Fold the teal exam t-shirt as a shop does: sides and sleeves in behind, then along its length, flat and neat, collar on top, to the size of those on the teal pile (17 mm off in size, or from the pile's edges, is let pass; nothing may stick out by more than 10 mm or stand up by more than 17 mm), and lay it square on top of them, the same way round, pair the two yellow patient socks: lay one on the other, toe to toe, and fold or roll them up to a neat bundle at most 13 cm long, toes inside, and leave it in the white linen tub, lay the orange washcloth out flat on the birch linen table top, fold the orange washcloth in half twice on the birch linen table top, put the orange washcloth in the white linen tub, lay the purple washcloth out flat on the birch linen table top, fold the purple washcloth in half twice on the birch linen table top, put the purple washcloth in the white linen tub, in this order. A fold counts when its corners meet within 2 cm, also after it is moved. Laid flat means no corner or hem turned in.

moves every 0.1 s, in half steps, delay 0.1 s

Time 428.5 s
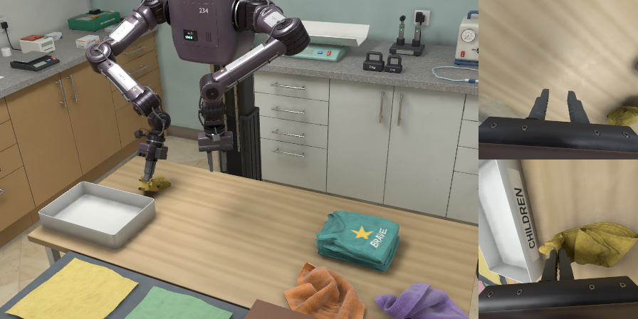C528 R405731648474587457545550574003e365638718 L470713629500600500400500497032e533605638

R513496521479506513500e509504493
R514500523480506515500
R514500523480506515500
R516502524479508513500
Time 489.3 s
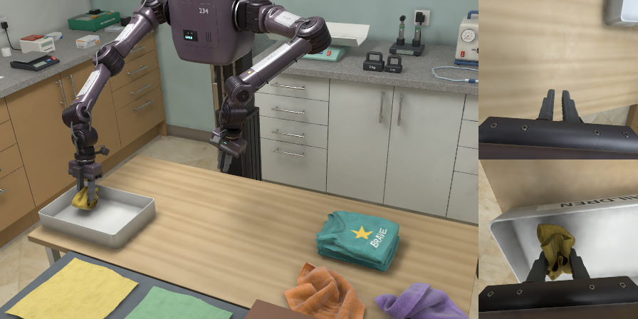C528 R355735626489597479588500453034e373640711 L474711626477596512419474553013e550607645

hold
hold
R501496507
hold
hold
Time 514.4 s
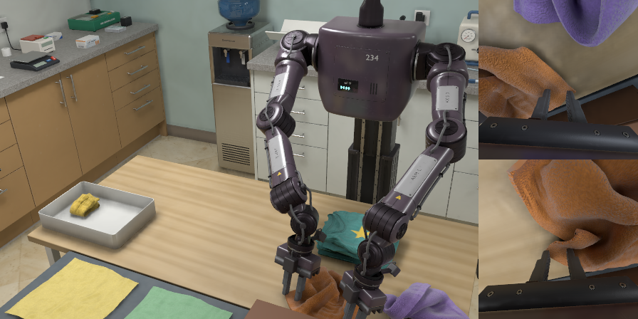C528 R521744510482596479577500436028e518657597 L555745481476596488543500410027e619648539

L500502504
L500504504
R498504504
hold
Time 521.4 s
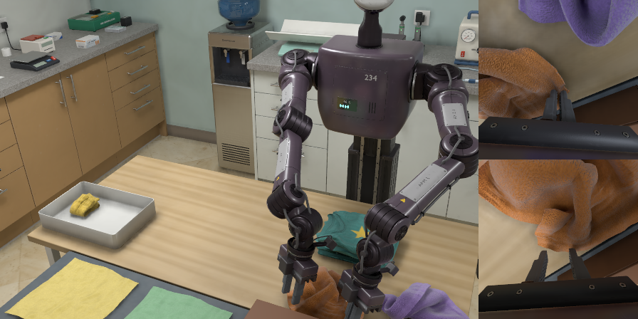C528 R520741504481598491545500411036e530656588 L554745482475596488543500410004e627656535

R499506506
hold
hold
hold
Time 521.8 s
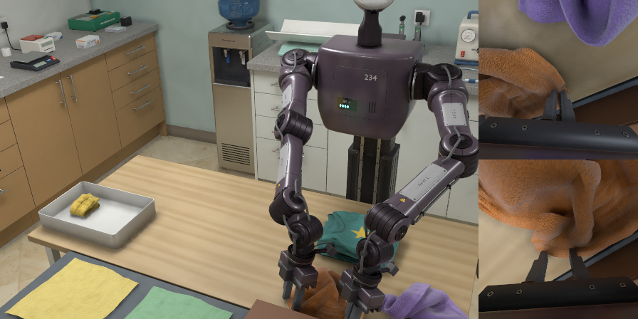C528 R520744503482598491544500410036e530659589 L554745482475596488543500410004e627656535

hold
R498498510
R497496512
R500496511
hold
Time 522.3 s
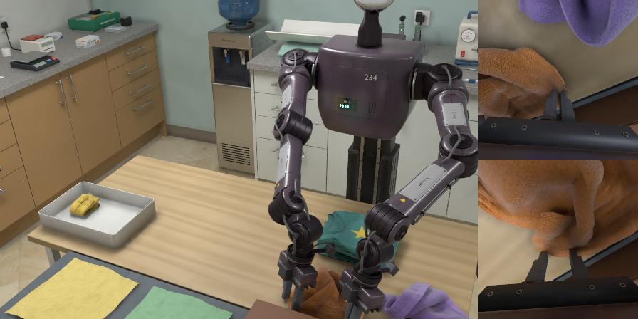C528 R519744504482598491544500410036e529659589 L554745482475596488543500410004e627656535

hold
hold
R499500506
R499502506
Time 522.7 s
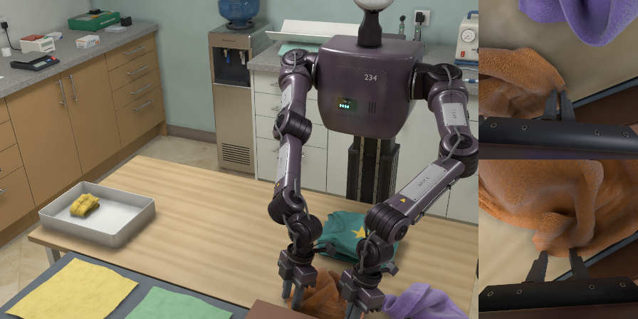C528 R520744504482598491544500410036e529659589 L554745482475596488543500410004e627656535

R499504508
R499504508
hold
hold
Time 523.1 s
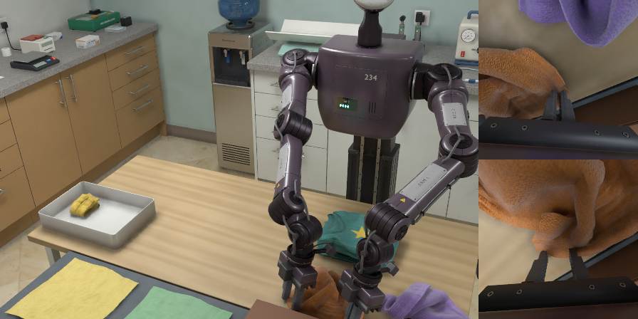C528 R520745504482598491544500410036e530659589 L554745482475596488543500410004e627656535

hold
R499504508
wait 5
R497504507500500500495
hold
R499504508
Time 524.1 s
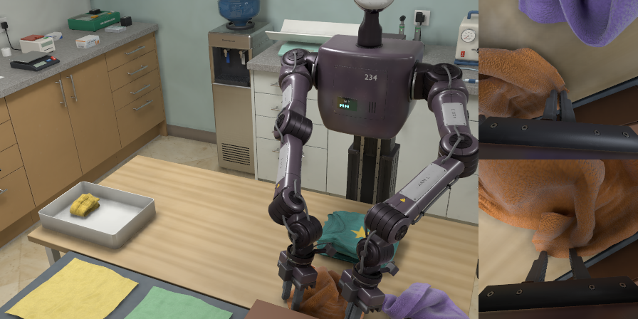C528 R519745504482598491544500410036e530659589 L554745482475596488543500410004e627656536

hold
R499504508500500500495
hold
R499504508500500500495
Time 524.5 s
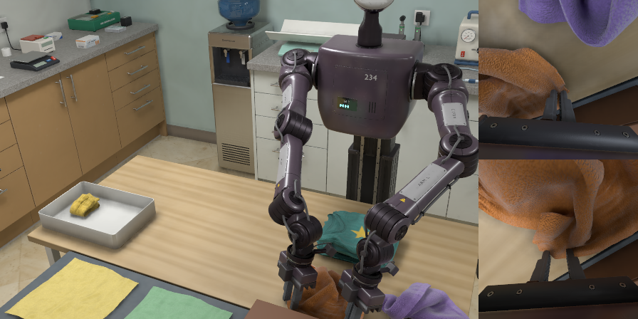C528 R519745503482598491544500410026e530659589 L554745482475596488543500410004e627656536

hold
R498504510500502500495
R498506510
R498506510500500500495
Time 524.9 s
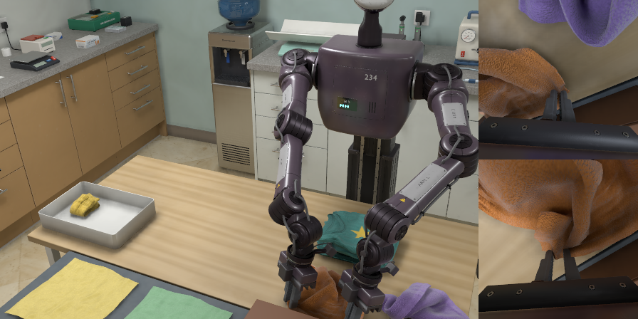C528 R519745503482598491544500410017e530659589 L554745482475596488543500410004e627656536

hold
R498504510500500500496
hold
R499506508500500500497
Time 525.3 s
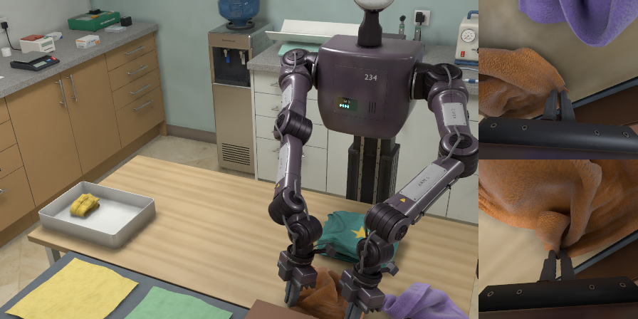C528 R519745504482598491544500410007e530659589 L554745482475596488543500410004e627656536

hold
hold
hold
R499504508
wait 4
R499506508
hold
hold
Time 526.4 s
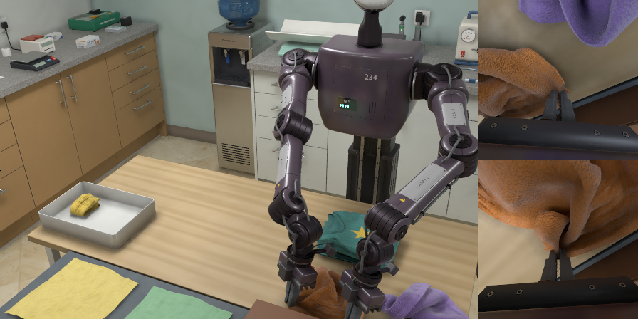C528 R519745503482598491544500410004e530659589 L554745482475596488543500410004e627656536

hold
R500504509
hold
R499506508
hold
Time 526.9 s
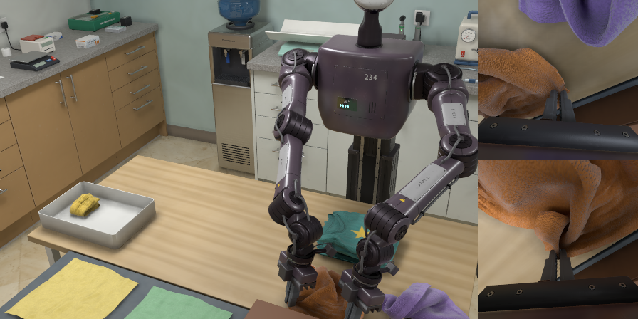C528 R519745503481598491544500410004e530659589 L554745482475596488543500410004e627656536

hold
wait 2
R497494507498496499500e487510505 L501498507497502497500
R497486512497490501500e474520510 L502490510495502496500
R497478516496486500500e462526516 L502480510493502495500
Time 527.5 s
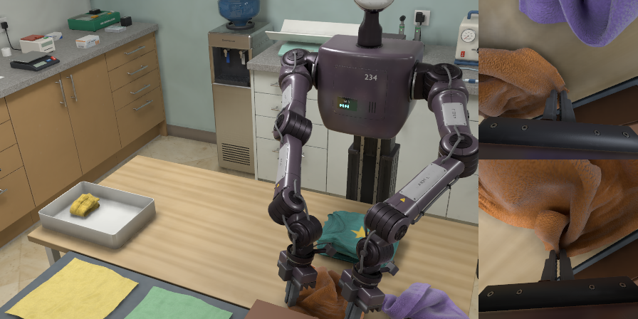C528 R519744503482598490545499411004e529660589 L554745482475596487542499409004e627656535

R496468518496484500500e460524517 L502472510493502495500
R496462518496482500500 L501468512492502494500
R497460516494480499500 L503468514491502496500
R498458519495478502500 L504464517491504496500
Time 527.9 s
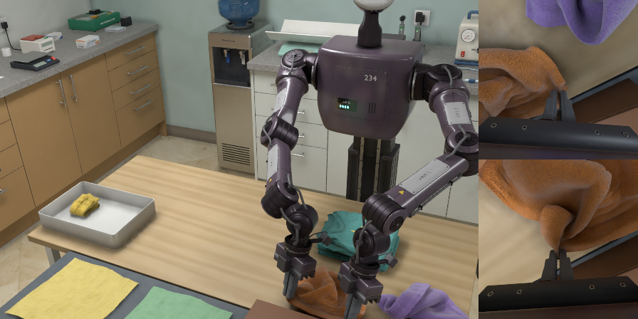C528 R519739506482597484555497417004e519666594 L554740484479596483540493409004e630654534

R498456519496476505500 L505460519492504499504
R499454522495474507500 L506458522492502499500
R499448523494472508500e464492513 L507456525491502500500
R501444522493470510500e445454506 L508454527491504500500
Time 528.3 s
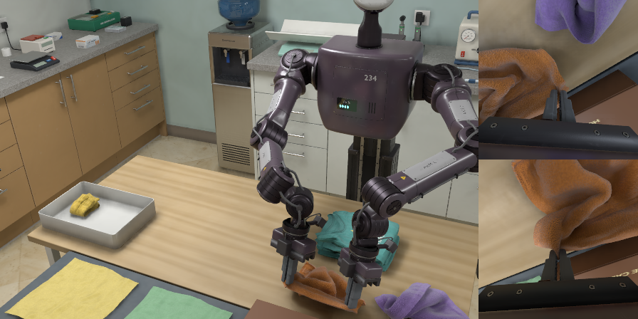C528 R518729509483596477570495428004e512670598 L555732488480595477538486409004e636651533

R501446527494472508500e430424506 L510452528491504500500
R498454530497472507500e439430510 L508454527492502499500
R497456527498472510500e456446511 L506456527492502499500
R497456523499474513500e468450508 L506460522490502498500
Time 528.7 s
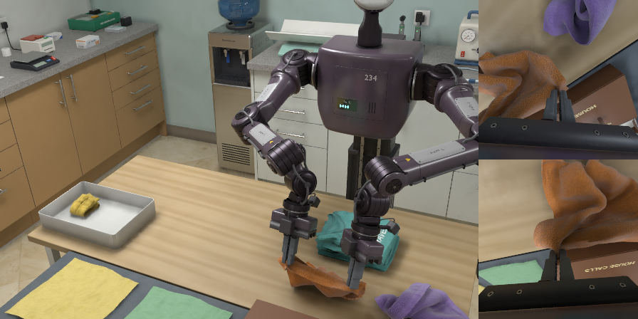C528 R519719513482593469582497443004e498659601 L557723493478593472536481409004e643647533

R497456521498474514500e475452507 L507462518490502498500
R496458518500474515500e480456506 L508462517490502498500
R495462517501476513500e488458503 L508466517490502498500
R495466515501480513500e487458505 L507470514490502498500e501478498
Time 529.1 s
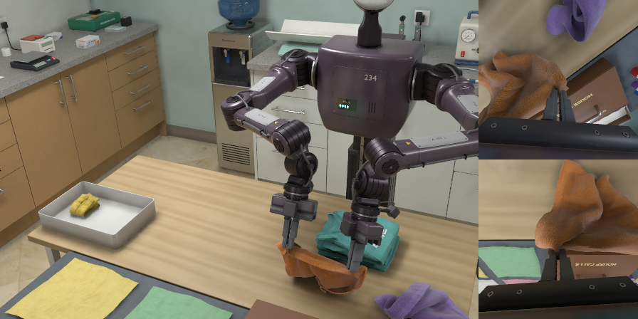C528 R519709518480591463593505463004e492649604 L557713498478591465534474410004e646644533

R494470513499480513500e489458506 L507472509493500497500e497466497
R493474510500482511500e491464505 L507478509493500497500e496470498
R493478510500486509500e494472504 L508482508e497476501
R492486508 L507490503497500497500e495490498
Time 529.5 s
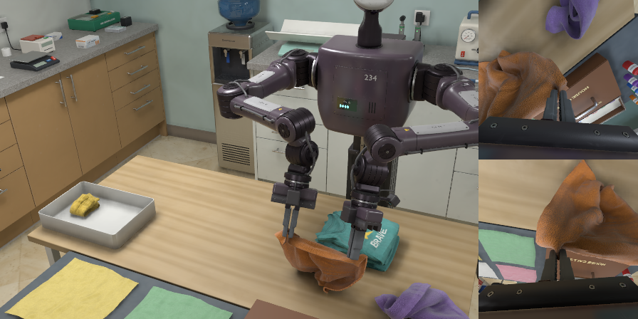C528 R520703520479589459597512478004e488640606 L558706501477589460533469411004e647638533

R492494503500498504504 Le493498497
hold
hold
hold
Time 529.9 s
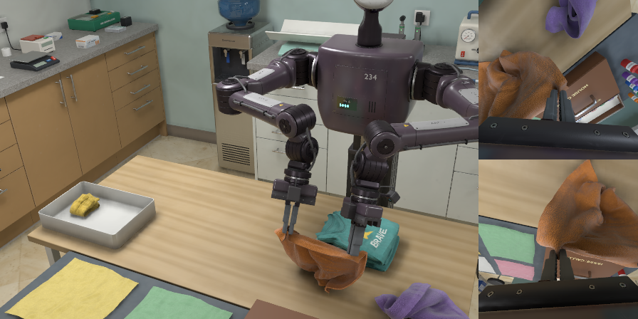C528 R520701521479589458597514481004e488638606 L558705501477589460532468411004e647637533

hold
R494494504 L507498499
R492484503e503488497 L507488499e495490498
R492470503e503472497 L505474498e494474499
R492458503e503458497 L505460498e494460499
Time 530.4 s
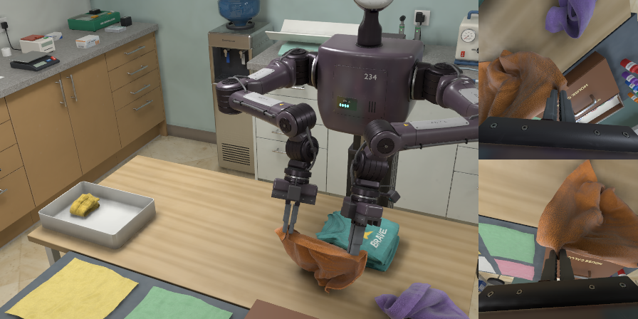C528 R520700521479589458597514481004e488637606 L558704501477589460532468411004e647636533

R492450503e504452495 L507452499e495452498
R492444503e504452495 L507448499e496454500
R492446503e504454495 L507450499e495458498
R493454501e503456497 L508458497e494458499
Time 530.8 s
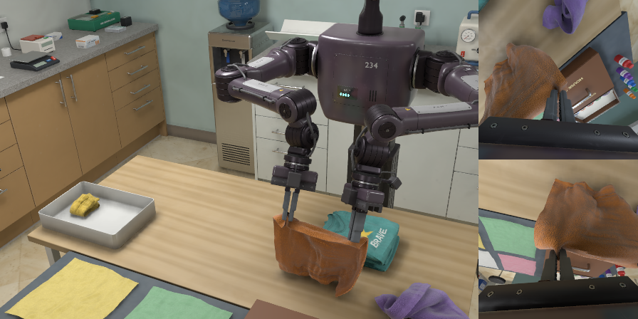C528 R520689521479589458597514481004e488627606 L558693501477589460532468411004e647626533

R493456501e504456495 L506460496e494458499
R492460503e503462497 L506464496e494462499
R494462504e503466497 L507466499e494466499
R494464504e503466497 L507466499e494466499
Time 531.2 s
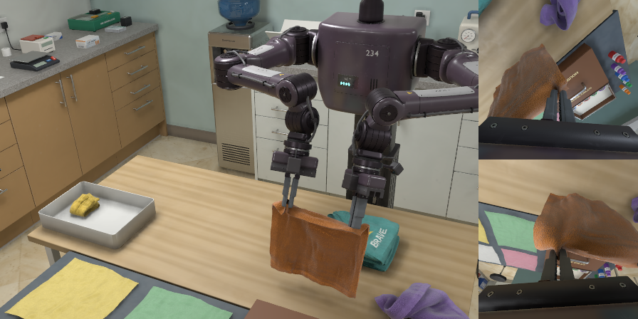C528 R520680521479588458597514481004e488618606 L558684501477589460532468411004e647616533

R492466503e503466497 L507468499e493468497
R492462503e503462497 L507466499e493464497
R492464503e503460497 L505468498e494462499
R492472503e503466497 L505476498e494468499
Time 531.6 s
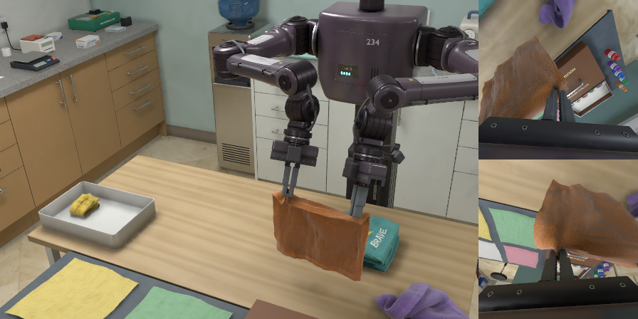C528 R520672521479589459597514481004e488610606 L558676501477589460532468411004e647608533

L507490499
hold
hold
hold
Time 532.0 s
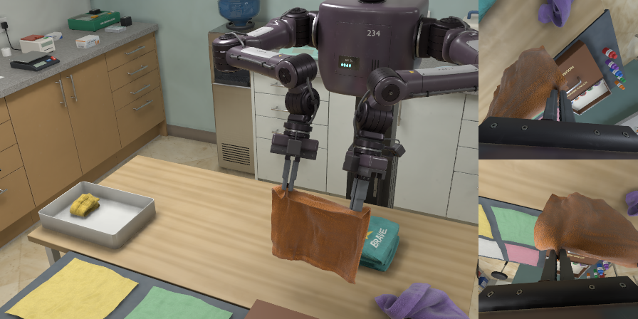C528 R520669521479589458597514481004e488606606 L558673501477589460532468411004e647604533

hold
hold
hold
hold
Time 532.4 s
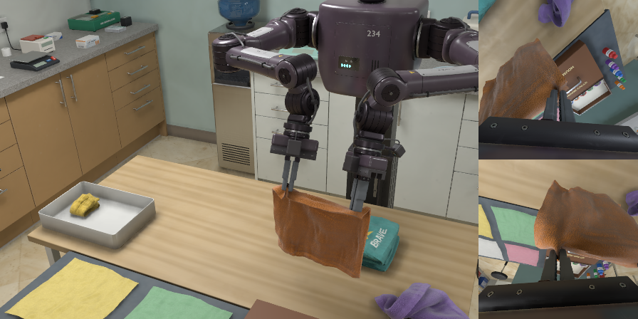C528 R520669521479589458597514481004e488606606 L558673501477589460532468411004e647604533

hold
hold
hold
hold
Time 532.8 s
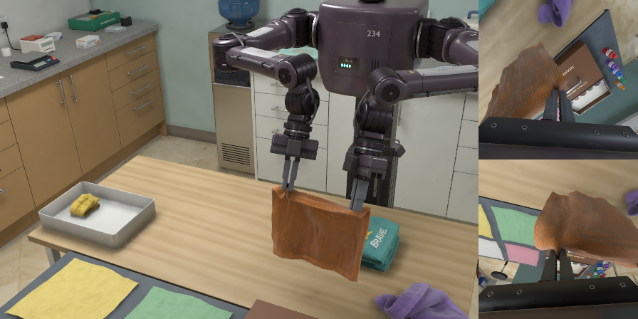C528 R520669521479589458597514481004e488606606 L558673501477589460532468411004e647604533

hold
hold
hold
hold
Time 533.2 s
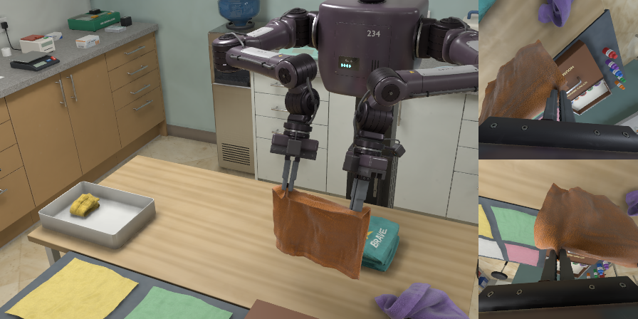C528 R520669521479589458597514481004e488606606 L558673501477589460532468411004e647604533

hold
hold
hold
hold
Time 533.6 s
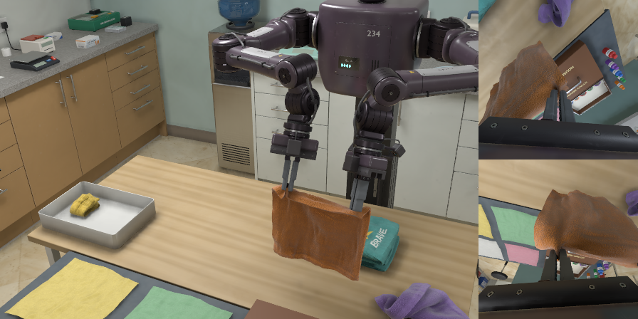C528 R520669521479589458597514481004e488606606 L558673501477589460532468411004e647604533

R493494501 L504500500497498497500
R493492501e508484492 L504500502e488486497
R495492502500500504500e508478492 L503500503497498497500e487482499
R495492502500500504500e508480492 L503498503e487488499
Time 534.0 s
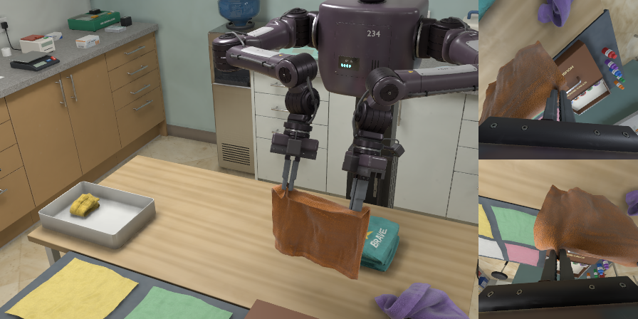C528 R519668521479589459597514481004e488605606 L558673502478588459533467411004e646603533

Le487492499
L504500500499498497500
hold
hold
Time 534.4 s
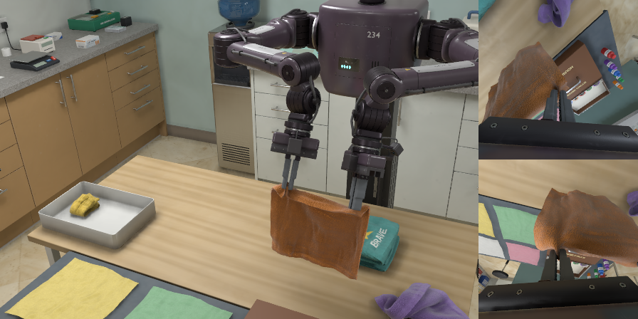C528 R520668521478588459597516481004e488603606 L557672502478588458533466412004e645601533

hold
hold
B500499500
B499492500
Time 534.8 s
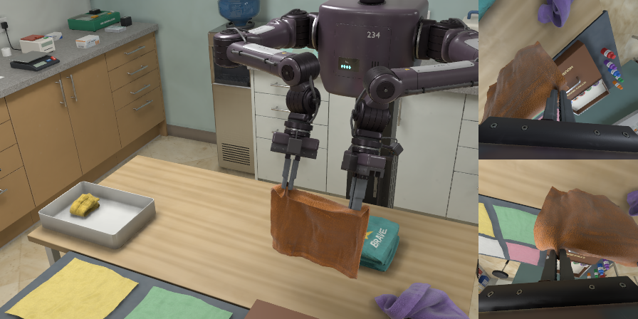C528 R519668521478588459597516481004e488603606 L557672502479588458533466412004e645601533

B498480500
B497467500
B495456500
B494448500
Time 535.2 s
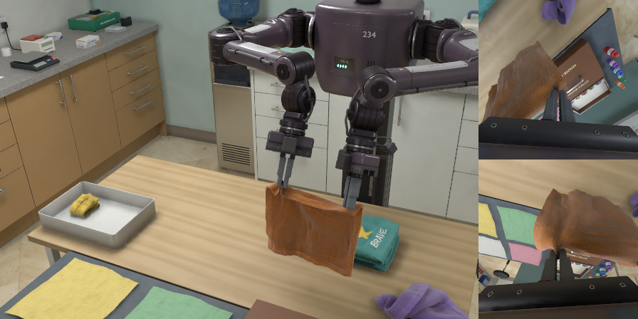C528 R515668524477588459597516481004e482603610 L552673505478588458533467412004e638601537

B494444499
B494443499
B494445500
B495449501
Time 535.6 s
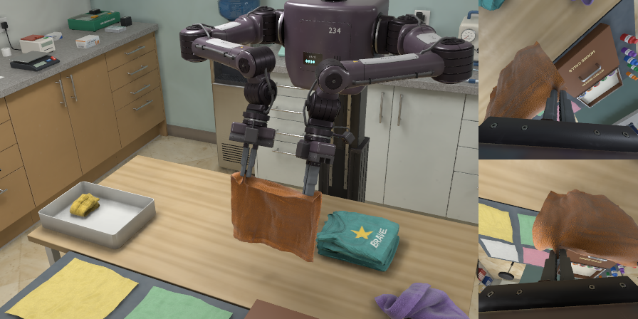C528 R492668540478588459597515481004e461603624 L530672521479588458533466412004e618601551

B495456500
B496465500
B498476500
R503496497 B499489500
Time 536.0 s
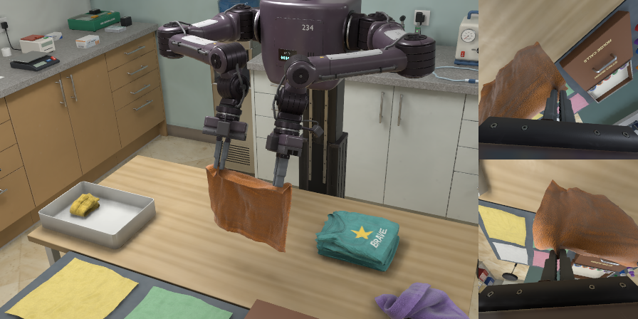C528 R475668551478588459597515481004e445603635 L513672532479588458533466412004e602601562

B495497500
B486497500
B474492501
B463487500
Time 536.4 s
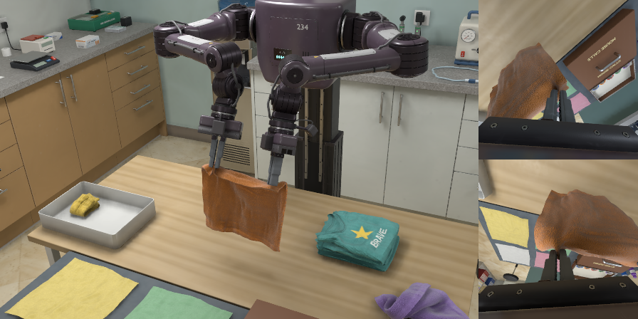C528 R474668553478589459597516481004e444603639 L512673534479588459533467412004e600601566

B453484500
B446481500
B442480500
B441480500
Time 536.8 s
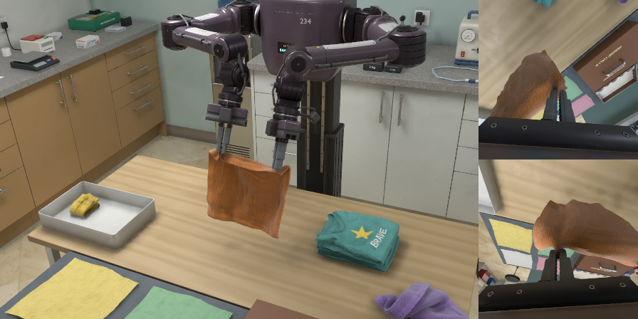C528 R478667575478588458597516481004e446602660 L516672557479588458533466412004e604600587

B443481501
B447483501
B454485500
B463488500
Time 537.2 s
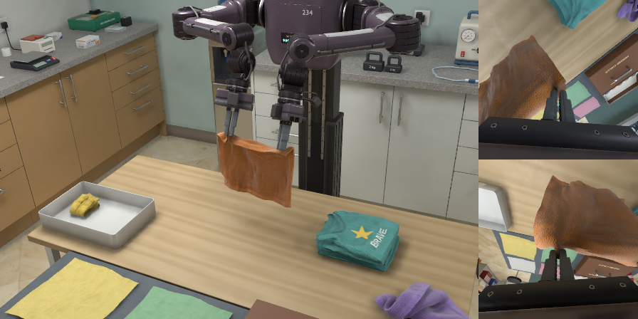C528 R483667601478588458597516481004e451603686 L521672583479588458533466412004e608601613

B474491500
B485495500
hold
hold
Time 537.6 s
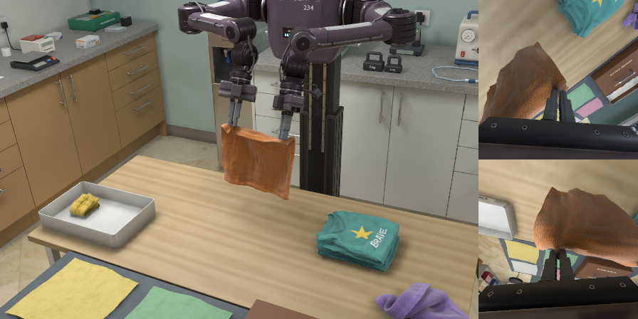C528 R485667615478588458597516481004e454603699 L523672596479588458533466412004e610601626

hold
hold
hold
hold
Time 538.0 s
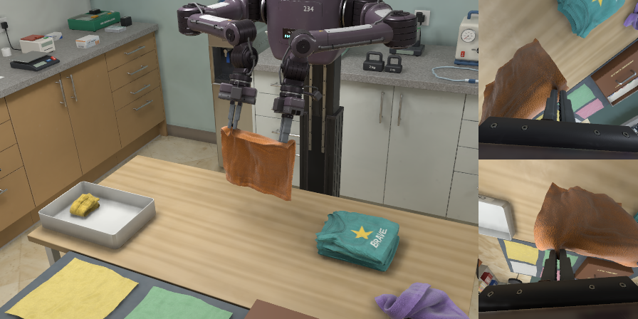C528 R485668613478589459597516481004e454603698 L523673594479588458533467412004e610601626

hold
hold
hold
hold
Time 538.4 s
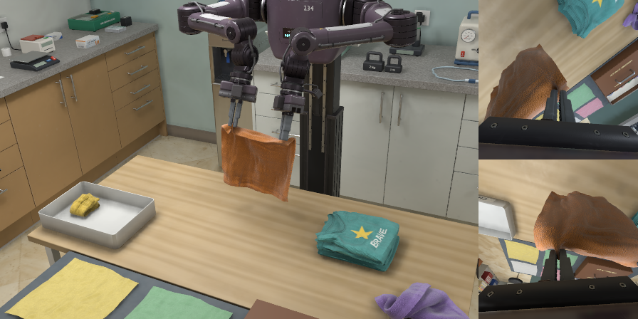C528 R485667614478588459597516481004e454603699 L523672596479588458533466412004e610601626

R501498503500500500500 L501498503500500500500
R501496507 L501496507
R499496517e497492503 L504498517
R500498526499498502500e491480511 L502500525
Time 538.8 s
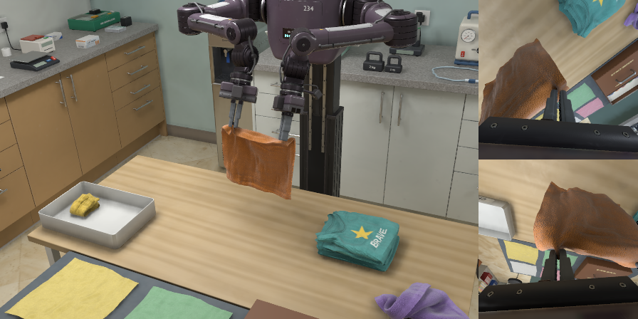C528 R485668614478588459597515482004e454603699 L523672596478588458533467412004e611601626

R500498535501496503500e490470513 L502502536e491492500
R499498541e489470515 L501502542501500498500e488480501
R500498546502496501500e488468519 L502500546e486472503
R502500551501494503500e487470520 L502502551e483470504
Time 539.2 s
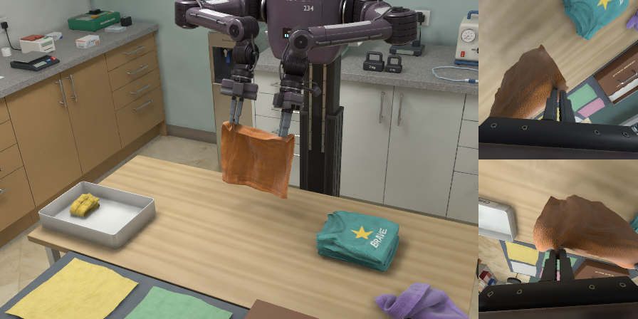C528 R486668621478588459597517483004e451597702 L523672602478588458533467412004e610598626

R502498551501496503500e489470519 L503502554501500498500e483470504
R504500552504496502500e492468518 L503502554e481470505
R504500552504496502500e494468519 L503502554e476470505
R504500552501496503500e494466519 L502502551503500499500e477470507
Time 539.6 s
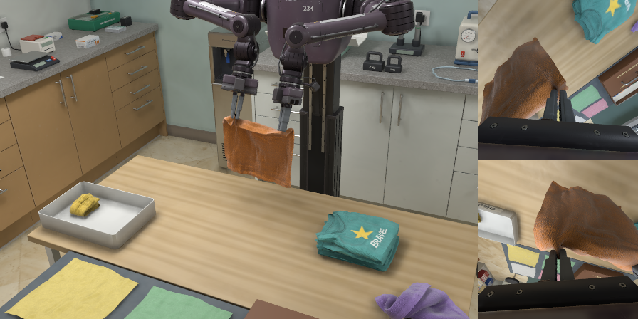C528 R487668632478589459598518487004e448590707 L523672614478588459533467412004e607591627

R503500547501496503500e496468518 L501502548e478478506
R503500543504496502500e499470517 L502502545e479480504
R504500537504496502500e496482514 L503500538e477476507
R503500532502496501500e495494511 L502500531e481482505
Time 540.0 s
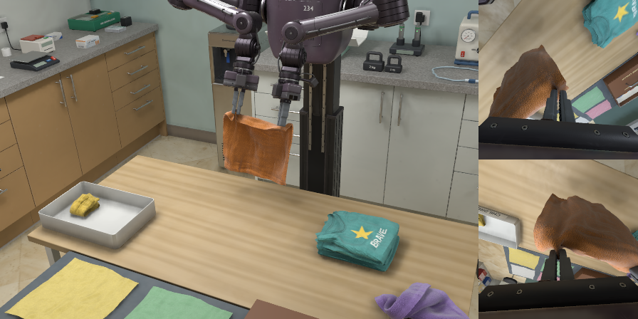C528 R487668642478589460598519490004e447583712 L523673624478589460533468411004e603586628

R503500519 L501500518
R501498507
hold
L502498501
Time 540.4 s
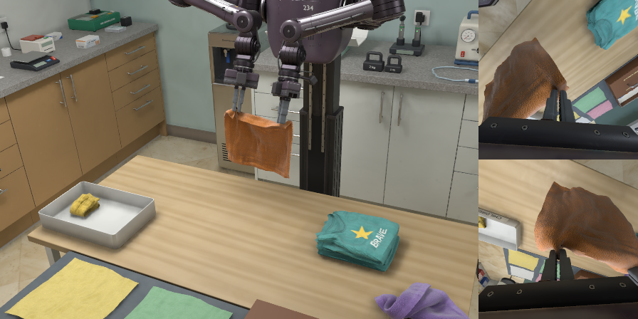C528 R488669647479589460598519492004e446582713 L523673628479589460533468411004e600583629

hold
hold
R502498501
R503498499
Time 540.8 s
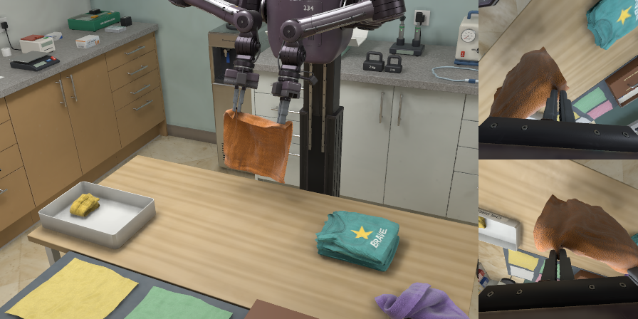C528 R488669646479589460598519492004e446582714 L523673628478589460533468411004e600583629

hold
hold
L504498502
hold
